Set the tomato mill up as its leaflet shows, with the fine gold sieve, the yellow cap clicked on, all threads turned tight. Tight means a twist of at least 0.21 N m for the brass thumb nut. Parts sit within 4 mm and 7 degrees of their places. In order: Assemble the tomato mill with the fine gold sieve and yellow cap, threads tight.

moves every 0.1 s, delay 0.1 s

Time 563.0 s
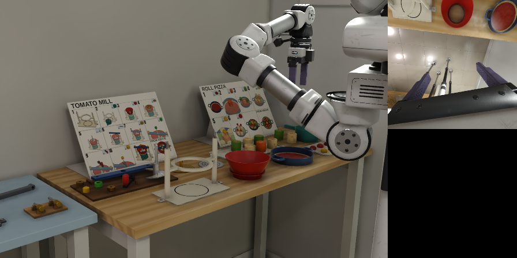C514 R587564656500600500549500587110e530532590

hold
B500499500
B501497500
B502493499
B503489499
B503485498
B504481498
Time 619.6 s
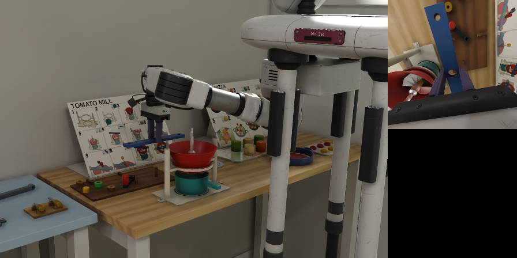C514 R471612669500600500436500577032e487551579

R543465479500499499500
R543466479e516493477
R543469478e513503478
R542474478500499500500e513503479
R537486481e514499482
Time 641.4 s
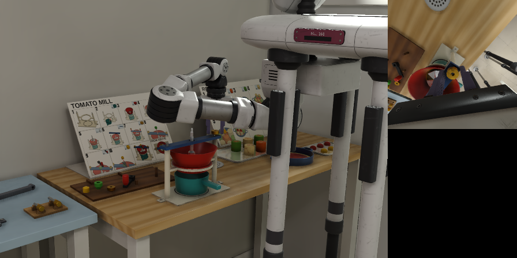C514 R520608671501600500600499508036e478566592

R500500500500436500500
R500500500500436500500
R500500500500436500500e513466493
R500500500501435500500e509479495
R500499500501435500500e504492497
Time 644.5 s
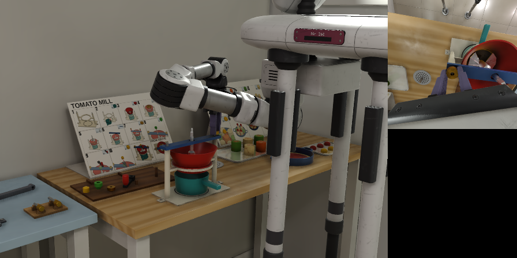C514 R520608671500600500436500423025e481558589

R499500501500565500500e494520506
R499500501500565500500e496514504
R500500501500565500500e499502500
R500500501500565500500e500500501
R500500501500565500500e501496500
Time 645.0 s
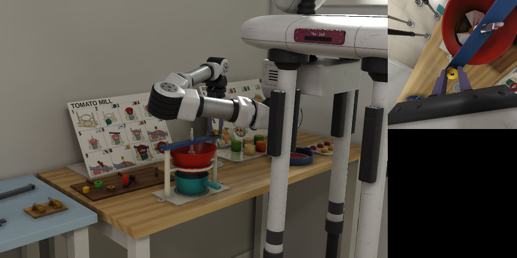C514 R520608671501600500401501512025e479564590

R499500501500565500500e501498502
R499500501500565501500e500499501
R499500501500565501500e499502501
R499500501500565501500e499503502
R499500501500565501500e501497501
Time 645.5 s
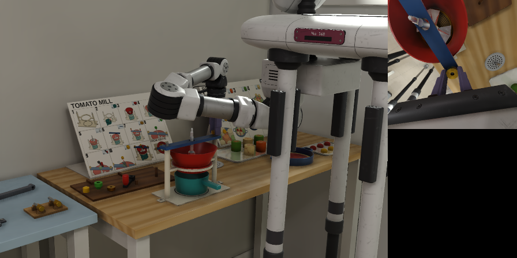C514 R520608671501600500467500595025e479563590

R499500501500565501500e500499501
R499500501500565501500e501495499
R499500501500565501500e499503502
R499500501500565501500e500499501
R499500501500565501500e500499501
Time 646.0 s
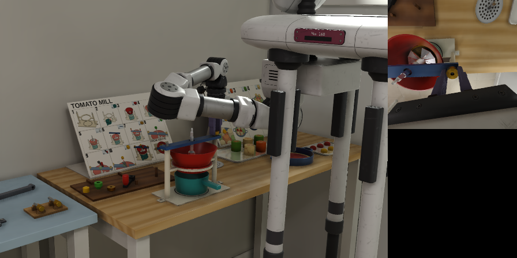C514 R520608671501600500578499563025e479564591

R499500501500565501500e501496501
R499500501500561501511
R499500501500540501500
R499500501500517501500
hold
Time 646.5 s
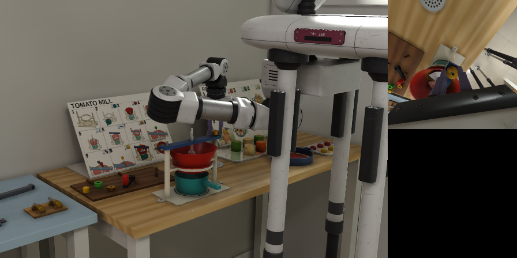C514 R520608671501600500599499489031e478566591

hold
hold
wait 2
R500500500500477500500e503487495
R500500500500453500500
R500500499500440500500
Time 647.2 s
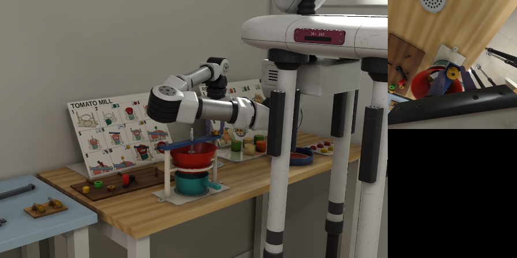C514 R520608671500600500600500507036e479562591

R501500500501439500500e510470491
R500500500501439500500
R500499500500439500500
R500500500500439499500e508482497
R500500500501439499500e506489496
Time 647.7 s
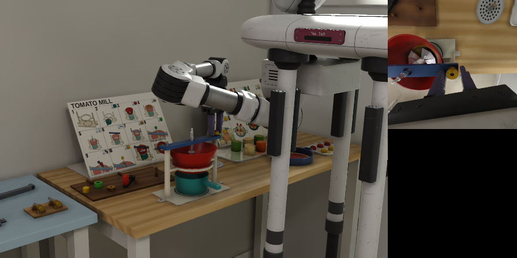C514 R520608671500600500552500585036e483550588

R500500500501439500500e500501497
R500500500500439500500e500499500
R500500500500439500500e500501501
R500500500500439500500e498504500
R500500500500439500500e499502499
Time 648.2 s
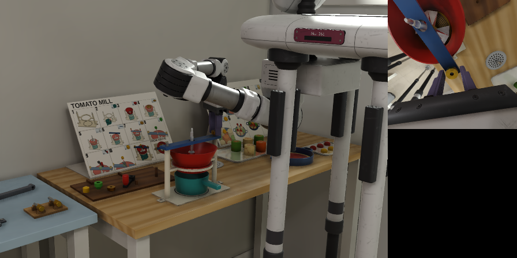C514 R520608671500600499442501582036e484548587

R500500500501439500500e500502501
R500500500500439500500e500500499
R500500500500439500500e501498500
R500500500500439500500e500500500
R500500500500439500500e501498499
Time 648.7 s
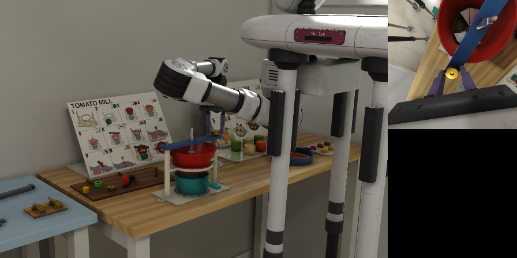C514 R520608671501600500400501501036e484548587

R500500500501439500500e500502500
R500500500500438501500e501497501
R500500500500439500500e500500500
R500500500500439500500e500500500
R500500500500439500500e500500500
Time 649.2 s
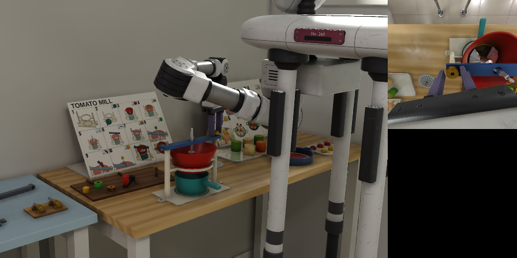C514 R520608671501600500460500409036e484548587

R500500500500439500500e499503501
R500500500500439500500e503493499
R500500500500443500464
R500500500500462500500
R501500500500484500500
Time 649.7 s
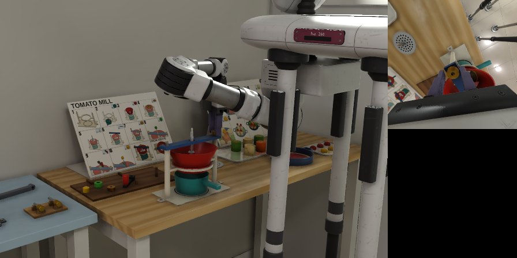C514 R520608671501600500550500413036e486544586

hold
hold
hold
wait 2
R500500501500524500500
R499500501500547500500e487527504
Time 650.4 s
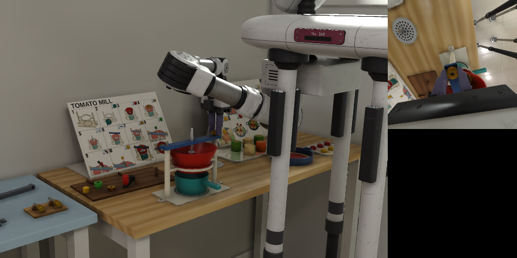C514 R520608671501600500562500421025e487542586

R499500501500560500500
R499500501500561500500
R499500501500562500500e488532507
R499500501500562500500
R499500501500561500500
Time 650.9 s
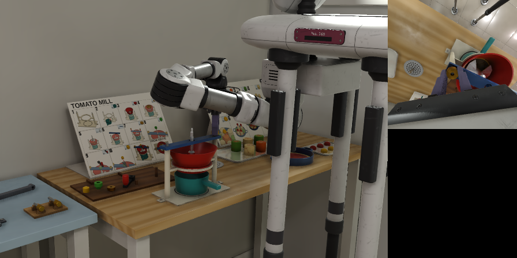C514 R520608671501600500463500407025e480559589

R499500501500561500500e496513504
R499500501500562500500
R499500501500562500500e500500500
R499500501500562500500e500500501
R499500501500561500500e501495498
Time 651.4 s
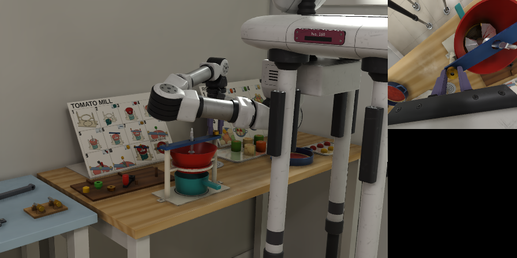C514 R520608671501600500401501486025e479563590

R499500501500562500500e499503501
R499500501500562500500e501497500
R500500501500562500500e499503502
R500500501500561500500e500499501
R500500501500561500500e500499500
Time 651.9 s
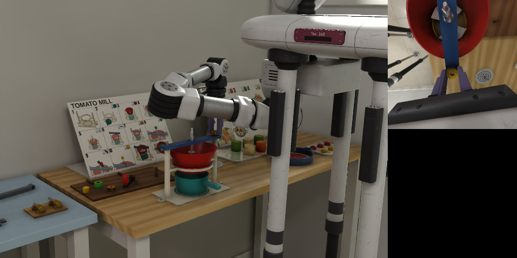C514 R520608671501600500431501573025e479564590

R500500501500561500500e501496500
R500500501500562500500e500500501
R500500501500562501500e499501501
R500500501500562501500e499501501
R500500501500562500500e500500501
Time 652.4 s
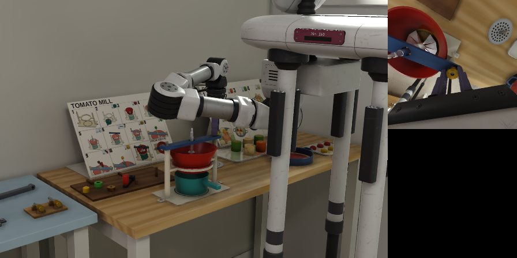C514 R520609671501600500529500596025e479564591

R500500501500562500500e501496498
R500500501500561500500e500500501
R500500500500561500500
R499500500500558501511
R499500500500538501500
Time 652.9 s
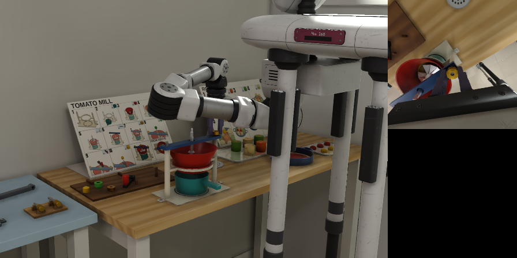C514 R520609671501600500598499522025e478565591

R499500501500516500500
R500500500
hold
hold
hold
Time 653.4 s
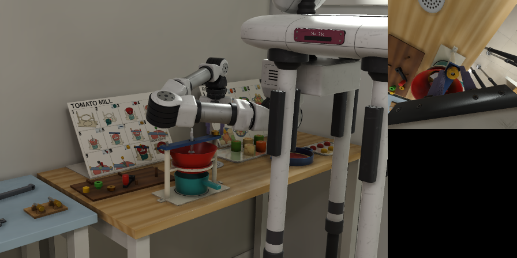C514 R520609671501600500599499487036e477570593

R500500500500476500500
R500500500500453500500e506475493
R500500500500440500500
R501500500500439500500
R500500500500439500500
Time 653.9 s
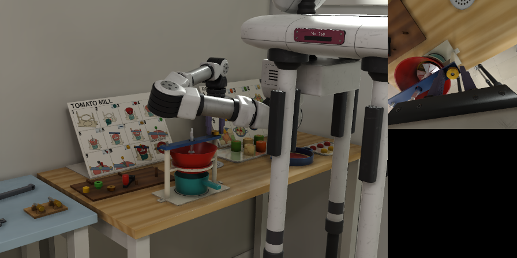C514 R520609671500600500588500547036e479563590

R500500500500439500500
R500500500500439500500e512469493
R500500500500439500500e508479494
R500499500501439500500e506488496
R500500500501439500500e500501499
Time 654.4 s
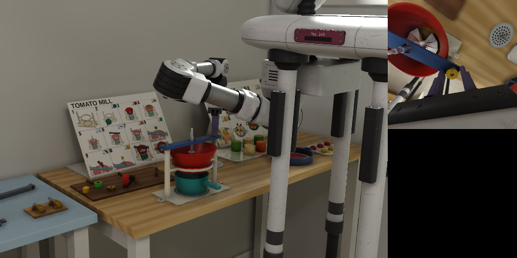C514 R520609671500600499491501600036e484548587

R500500500501439500500e501499499
R500500500500439500500e499502500
R500500500500439500500e500500500
R500500500500439500500e500500499
R500500500501439500500e500501499
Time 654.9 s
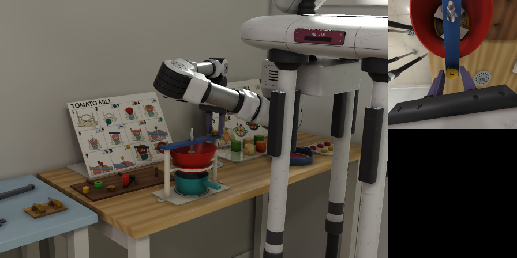C514 R520609671500600499414501551036e484548587

R500500500501439500500e502497499
R500500500501439500500e500501500
R500500500500439500500e501498500
R500500500500439500500e500500500
R500500500500439500500e500500500
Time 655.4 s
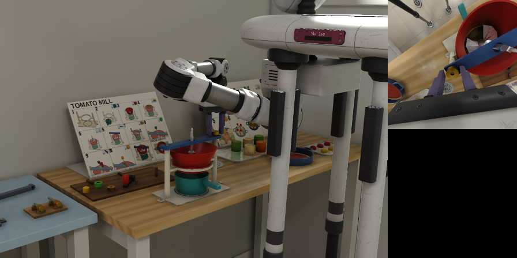C514 R520609671501600500419500441036e485548587

R500500500500439500500e501497500
R500500500500439500500e499501500
R500500500500439500500e501498500
R500500500500439500500e500500501
R500500500500439500500e505490499
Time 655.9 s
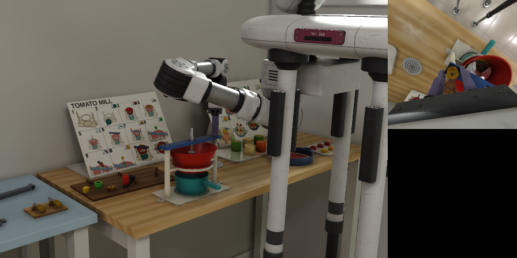C514 R520609671501600500511500401036e485547587

R500500500500443500464
R500500500500462500500
R500500500500484500500
R500500500
hold
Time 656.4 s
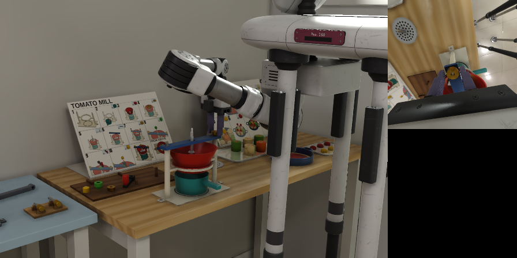C514 R520609671501600500562500421032e488541586

hold
hold
hold
R500500501501523500500
R500500501501547500500e487527503
R500500501500560500500
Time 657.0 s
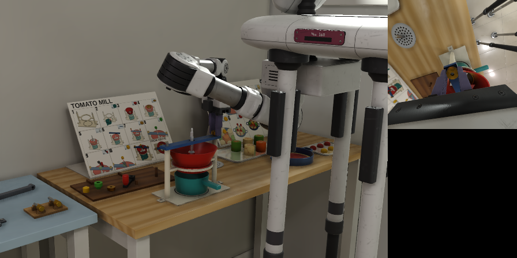C514 R520609671501600499536499407025e485546587

R499500501501560500500
R499500501501561500500e488534506
R499500501500561500500
R499500501500561500500
R499500501500561500500e494518503
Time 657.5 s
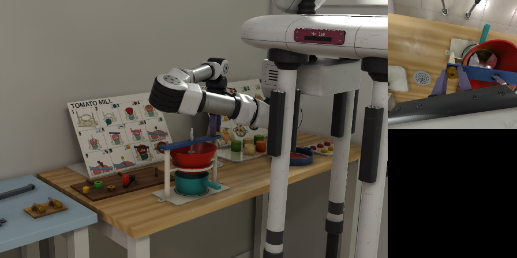C514 R520609671501600500437500422025e479561590

R499500501500561500500e497510502
R499500501500561500500e499502499
R499500501500561500500e499503500
R499500501500561500500e500500500
R499500501500561500500e500501501
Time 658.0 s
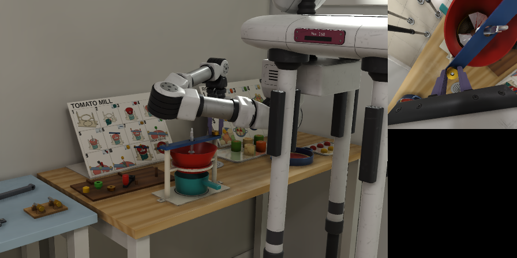C514 R520609671501600500401501516025e479564590

R499500501500561500500e501497500
R499500501500561500500e500501501
R500500501500561500500e501496500
R500500501500561500500e499503502
R500500501500561500500e501496500
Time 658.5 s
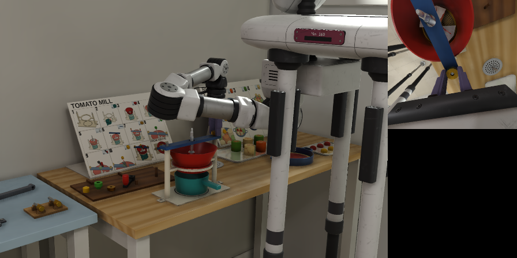C514 R520609671501600500456500590025e479564590

R499500501500561500500e500502503
R499500501500561501500e501496500
R499500501500561501500e499503502
R500500501500557501500e501495500
R500500501500538501500e502492499
